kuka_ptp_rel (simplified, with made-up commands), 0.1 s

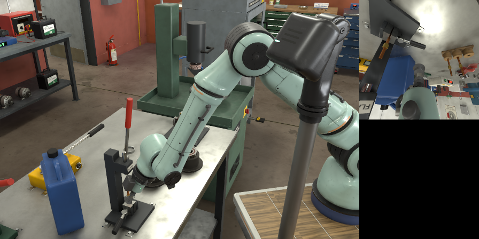R joints -83 43 -1 111 -25 -3 4, 405 550 954, 5 46 -88, -97 -19 -16, 40. Camera -358 532 1627, 87 -16 -47, -18 -98 0

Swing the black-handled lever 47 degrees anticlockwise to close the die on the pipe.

; hold
